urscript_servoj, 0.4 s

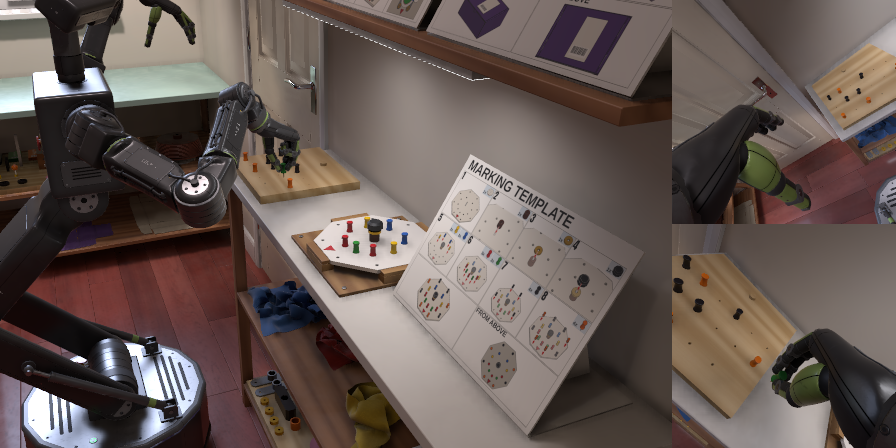R joints 62 58 -43 125 61 -87 42, 465 -219 98, 8 2 -100, 97 23 8, 3, tips 15 37 124, 24 57 125, 6 55 125, -10 42 56, -22 42 51. L joints 147 51 -79 119 114 -106 73, 287 175 343, 0 0 -100, -100 0 0, 96, tips 15 12 123, 21 -106 124, 4 -106 125, -13 -107 122, -28 -104 102. Torso joints 326. Base. Camera -25 -1737 685, 35 84 -42, 92 -38 0
servoj([1.0907, 1.0067, -0.7582, 2.1775, 1.0611, -1.5112, 0.7278]) # right
rq_move(246) # right
set_thumb([0.015, 0.037, 0.124]) # right
set_index([0.024, 0.057, 0.125]) # right
set_middle([0.006, 0.055, 0.125]) # right
set_ring([-0.010, 0.042, 0.056]) # right
set_little([-0.022, 0.042, 0.051]) # right
servoj([2.5577, 0.8821, -1.3775, 2.0685, 1.9943, -1.8548, 1.2700]) # left
rq_move(0) # left
set_thumb([0.015, 0.012, 0.123]) # left
set_index([0.021, -0.106, 0.124]) # left
set_middle([0.004, -0.106, 0.125]) # left
set_ring([-0.013, -0.107, 0.122]) # left
set_little([-0.028, -0.104, 0.102]) # left
set_torso([0.326])
set_base([0.000, 0.000, 0.0000])

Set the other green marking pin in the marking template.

servoj([0.9987, 1.2215, -0.6796, 2.0934, 1.0806, -1.4277, 0.7180]) # right
rq_move(255) # right
set_thumb([0.016, 0.051, 0.120]) # right
set_index([0.023, 0.050, 0.123]) # right
set_middle([0.006, 0.049, 0.122]) # right
set_base([0.000, 0.000, -0.0002])
